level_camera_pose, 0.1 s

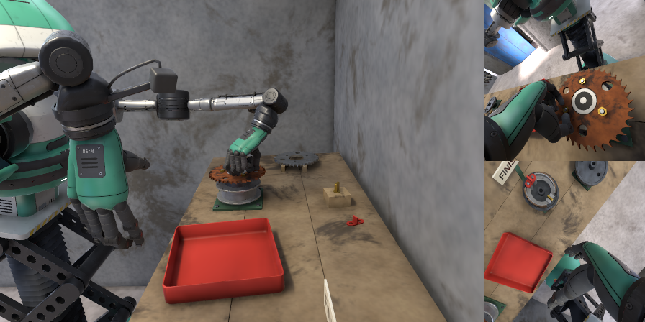R -168 204 454, 6 67 74, -6 74 -66, 96, tips 15 -12 123, 21 106 124, 4 106 125, -13 107 122, -28 104 102. L -18 337 870, 1 100 -1, 90 -1 44, 10, tips 18 -29 106, 18 -64 108, 6 -44 74, -10 -40 66, -21 -39 60. Base. Camera 1249, -2 32 95, 100 7 0
R458551363506567574494574434096t500500500i500500500m500500500r500500500l500500500 L495584468501600499590499544010t500500500i500500500m500500500r500500500l500500500 B500500500

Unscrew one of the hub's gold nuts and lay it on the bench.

L495586467501600500590499543009m500501501
